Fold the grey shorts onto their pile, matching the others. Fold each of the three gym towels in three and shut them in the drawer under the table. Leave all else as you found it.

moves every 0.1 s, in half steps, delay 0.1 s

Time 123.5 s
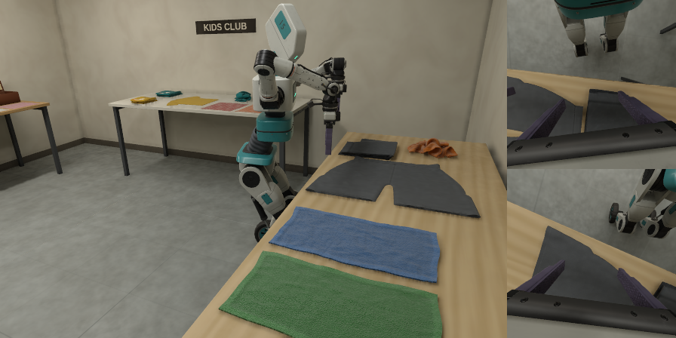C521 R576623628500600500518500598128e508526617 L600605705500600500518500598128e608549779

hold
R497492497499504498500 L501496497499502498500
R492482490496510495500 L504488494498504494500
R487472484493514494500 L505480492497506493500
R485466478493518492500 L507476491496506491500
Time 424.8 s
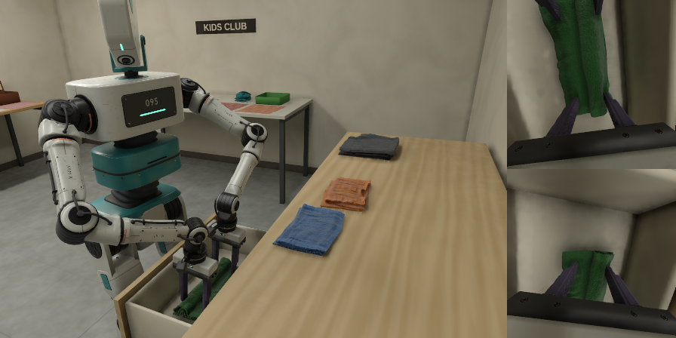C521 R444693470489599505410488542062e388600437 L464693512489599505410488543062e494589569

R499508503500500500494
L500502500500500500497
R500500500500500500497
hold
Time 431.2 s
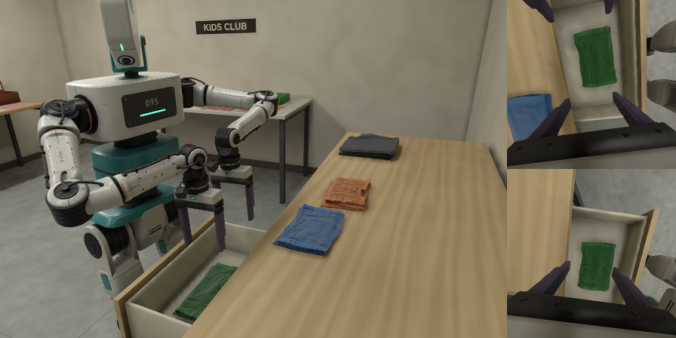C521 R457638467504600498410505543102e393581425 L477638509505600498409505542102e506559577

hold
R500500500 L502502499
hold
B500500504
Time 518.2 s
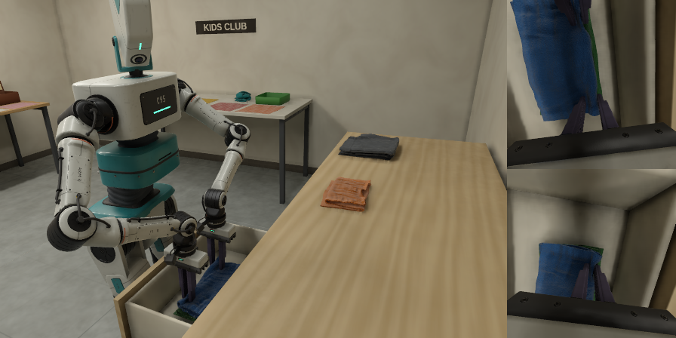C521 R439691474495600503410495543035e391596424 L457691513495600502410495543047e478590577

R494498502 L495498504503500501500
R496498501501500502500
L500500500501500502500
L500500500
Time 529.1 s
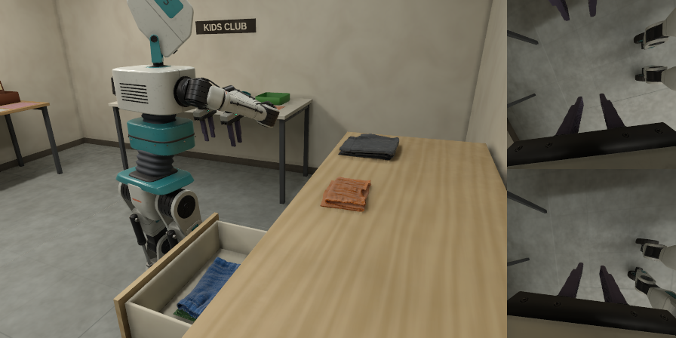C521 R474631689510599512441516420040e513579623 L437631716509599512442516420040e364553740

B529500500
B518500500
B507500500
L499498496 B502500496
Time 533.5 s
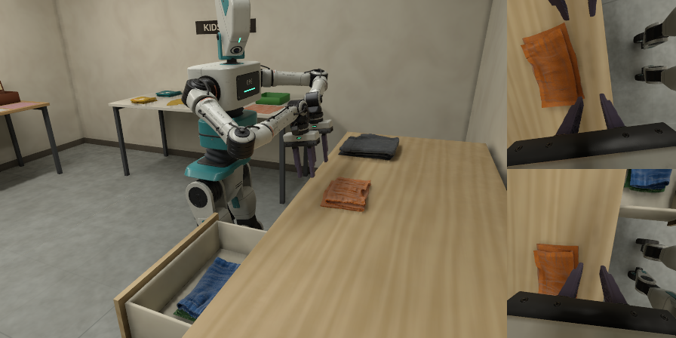C521 R545631570514599493411516544040e484579522 L565631611514599493411515543040e573554688

R548516486 L539518485
R548518486 L541520484
R548522486 L539522485499500498500
R544526487499498498500 L535526486
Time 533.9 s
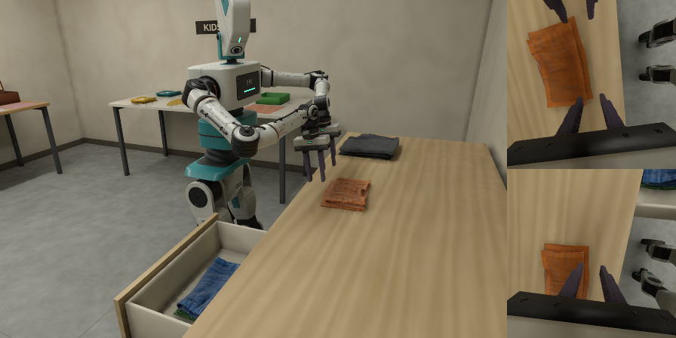C521 R556635566515599493411516543040e489579525 L575635607515599493411516543040e573556685

R539528489 L532526488
R529528491 L526528490499498498500
R521528492 L520530490
R517530493 L515530494
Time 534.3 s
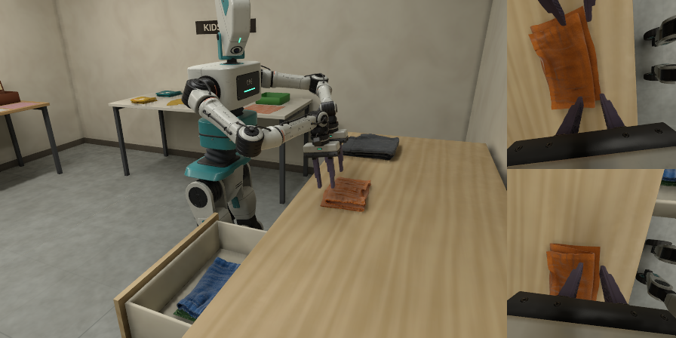C521 R564641564515599493411517542040e491581528 L581642605515599493411517542040e572560682

R513530495 L513528495
R509530496 L509528496
R507528495 L507528497
R503524497 L505526496
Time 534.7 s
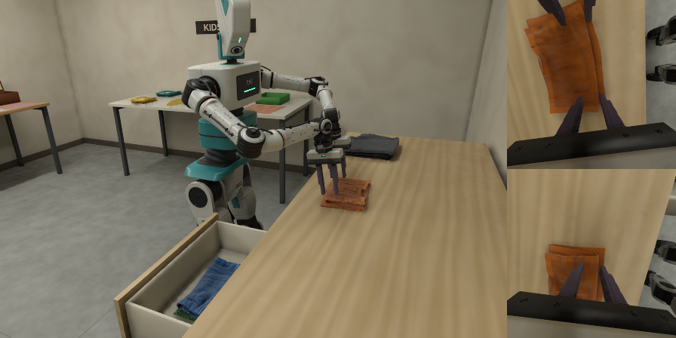C521 R566648563515599493411517542040e491583530 L584648604516599493411517542040e571563681

R502522499 L502522499
L501512502
R500504500
L500500500
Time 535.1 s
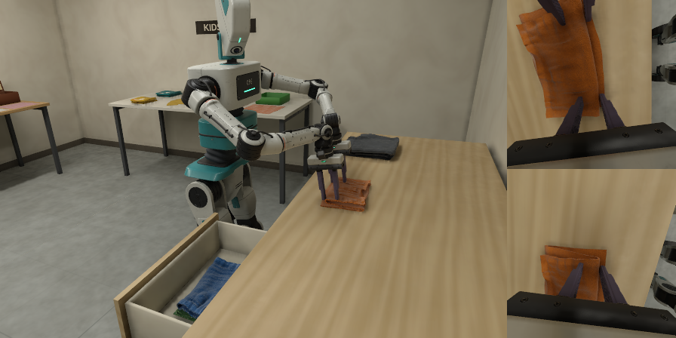C521 R567652563515599492411517542040e491584531 L584652604516599493411517542040e571564680

hold
hold
R500502500 L500504500
R500506500 L500506500
R500508500 L500508500
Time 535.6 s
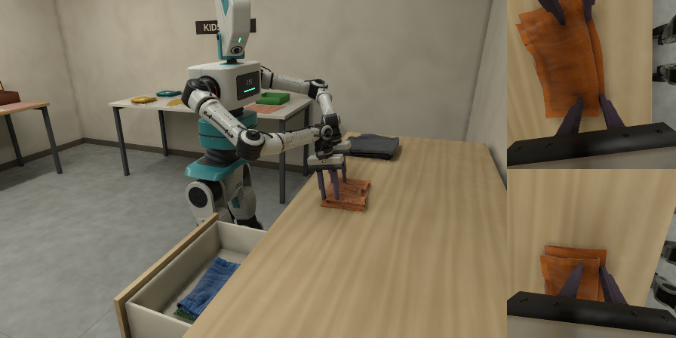C521 R567652562515599492411517542040e491584531 L584652604516598493411517542040e571565680

R501506502 L500508500
R500506500 L500510500
R500506500 L500510500500500500497
L500510500500500500509
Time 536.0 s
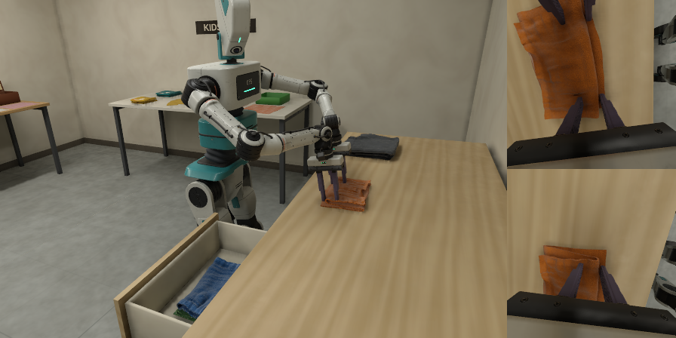C521 R567653563516598492411517542040e491585531 L584653604516598493411517542040e571565680

R500506500 L500510500500500500490
hold
R500508500
L500508500
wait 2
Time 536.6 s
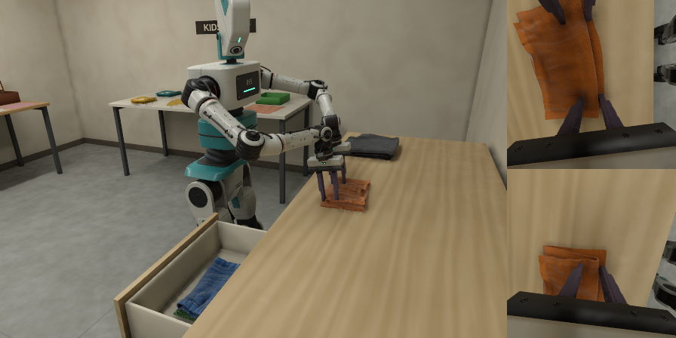C521 R567653563516598492411517542040e491585531 L584653603516599493411517542038e571565680

L500508500500500500507
hold
hold
hold
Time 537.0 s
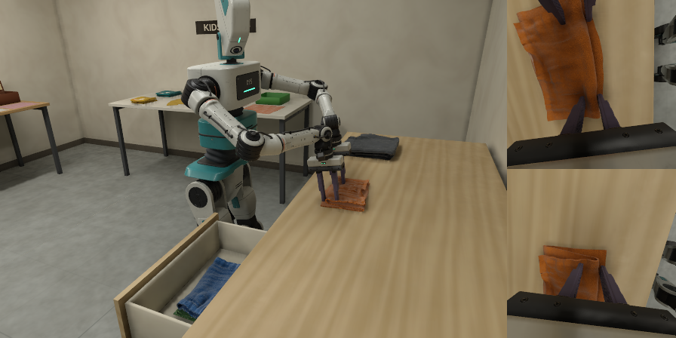C521 R567653563516598492411517542040e491585531 L584653603516598493411518542037e571565680

hold
R500506500500500500497 L499510503500500500497
R500506500499500498500 L499508503499500498500
R500508500499500496500 L499508503499500496500
R500508500498500494500 L499510503498500494500
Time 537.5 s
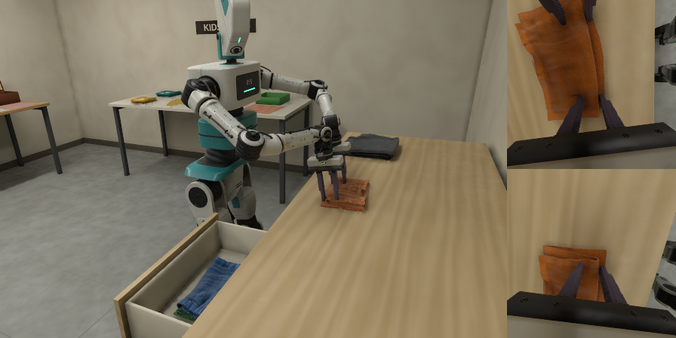C521 R567653563517598492411518542040e490585531 L584653603517598492411519542039e571565681

R500506500497500493500 L501510502498500494497
R500506500498500494497 L501510502498500494500
R502508499498500494500 L503508501498500494497
R501508497499500496497
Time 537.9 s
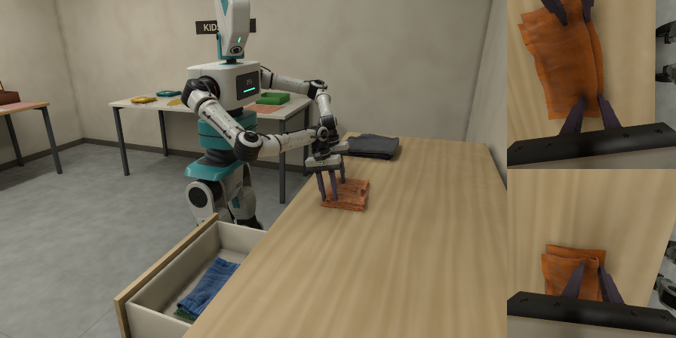C521 R567653563521597491412523541035e489586530 L584653603521597490412523541031e571565682

L503510501499500498497
R501508497500500500497
L501508502500500500497
R501508497498500501497
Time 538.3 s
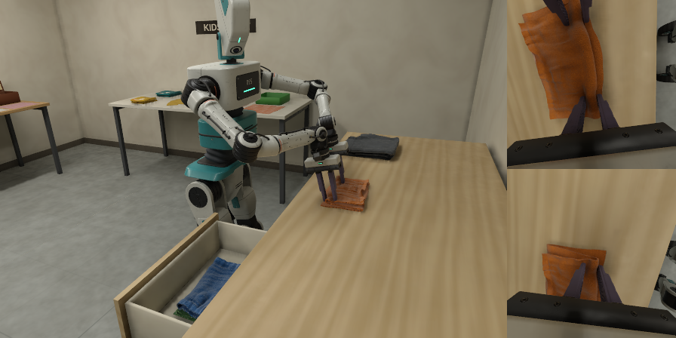C521 R567653563522597490412524541029e489586529 L584653603522597490412524541028e571565682

L503508501500500500497
R499508498500502500497
L500508500500500500497
R499506498500500500497
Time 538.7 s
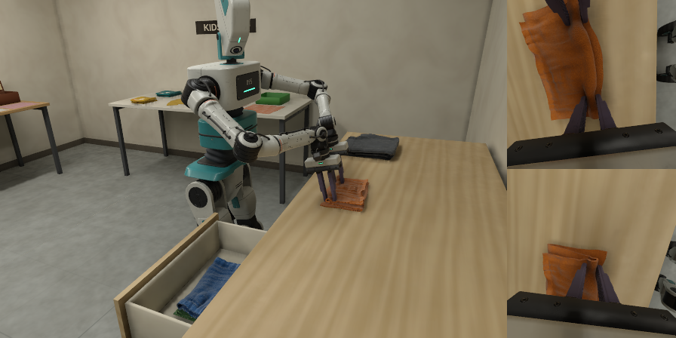C521 R567653563522597490412524541024e489586530 L584653603522597490412524541023e571565682

L501508502500500500497
R499508498500500500497
R499508498500500500494 L501508502500500500494
R499506498498500501494
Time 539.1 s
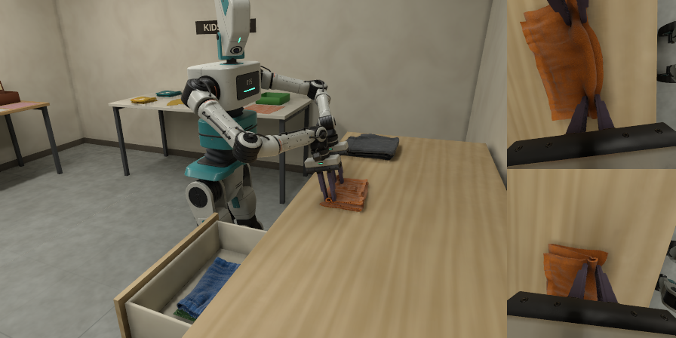C521 R567653563522597490412524542017e488586529 L584653603522597489412525541014e571565682

R500508500499500503494 L500508500503500501495
R498510501501500502500
R498508501501500502495 L499510503500500500496
hold
